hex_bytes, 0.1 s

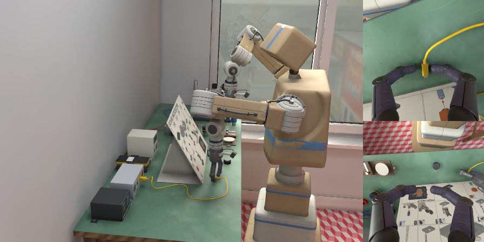R 226 593 1743, 0 100 0, -24 0 -97, 25, tips 0 -21 130, 0 21 130. L 161 787 1523, 6 100 -2, -38 0 -93, 29, tips 0 23 129, 0 -23 130. Base. Camera 785, 0 33 95, 100 -1 0

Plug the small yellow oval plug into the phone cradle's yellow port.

800800800800800800CC78008008008008008007FB7FE7FD800800800C108007C87EC8008107F4800800800
